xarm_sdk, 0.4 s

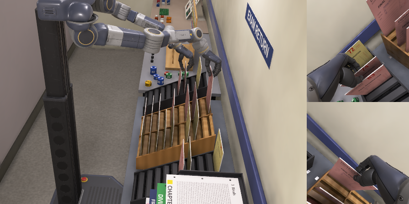R 666 120 1115, -1 -12 -99, 99 11 -2, 0, tips 15 40 125, 22 53 126, 5 53 125, -13 50 122, -27 50 110. L 543 386 1010, 0 0 -100, -99 11 0, 15, tips 15 -32 124, 21 -61 126, 4 -62 125, -12 -62 122, -27 -64 109. Base. Camera 422 -1627 2014, -3 85 -53, 100 5 3
right.set_servo_cartesian([666.3, 120.3, 1115.0, -178.9, 6.6, 96.4])
right.set_gripper_position(0)
right.move_thumb(15.1, 39.8, 124.5)
right.move_index(21.6, 53.2, 125.7)
right.move_middle(4.7, 52.8, 124.9)
right.move_ring(-13.1, 50.1, 121.7)
right.move_little(-27.3, 49.9, 109.5)
left.set_servo_cartesian([543.4, 385.6, 1010.2, 179.9, 0.0, -96.4])
left.set_gripper_position(129)
left.move_thumb(15.3, -31.9, 124.3)
left.move_index(20.9, -61.4, 125.7)
left.move_middle(4.0, -61.6, 124.9)
left.move_ring(-12.2, -62.1, 121.9)
left.move_little(-27.4, -63.6, 108.9)
base.move(0.0, 0.0, 0.0)

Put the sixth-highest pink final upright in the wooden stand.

right.set_servo_cartesian([666.2, 107.6, 1079.5, -179.2, 4.0, 96.3])
right.move_thumb(14.9, 50.9, 120.7)
right.move_index(20.7, 45.0, 122.6)
right.move_middle(3.9, 51.7, 123.6)
right.move_ring(-12.3, 48.4, 120.6)
right.move_little(-27.1, 50.6, 109.5)
left.set_servo_cartesian([542.8, 385.5, 1000.0, 179.9, 0.0, -96.4])
left.set_gripper_position(27)
left.move_thumb(15.4, -37.8, 124.3)
left.move_index(20.9, -53.8, 125.3)
left.move_middle(4.1, -56.1, 125.0)
left.move_ring(-12.2, -53.7, 122.0)
left.move_little(-27.5, -57.1, 109.0)
base.move(0.1, 0.0, 0.0)
